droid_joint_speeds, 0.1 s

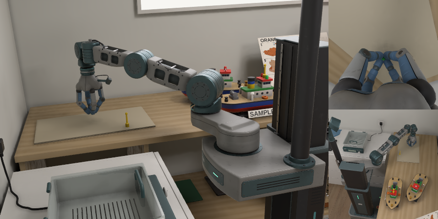R joints 71 -33 66 24 34 90 -83, 501 -519 57, 0 0 -100, 98 19 0, 8, tips 0 -13 157, 14 0 157, 0 14 157, -13 0 157. Torso joints 576. Base. Camera 548 1013 557, -22 -92 -32, -97 25 -4

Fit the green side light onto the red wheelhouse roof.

[0.84, -0.86, -0.38, 0.40, 0.51, -0.03, -0.15, 1.00, 0.000, 0.000, 0.000, 0.000, 0.000, 0.000, 0.000, 0.000, 0.000, 0.000, 0.000, 0.000, 0.000, 0.000, 0.000, 0.00]
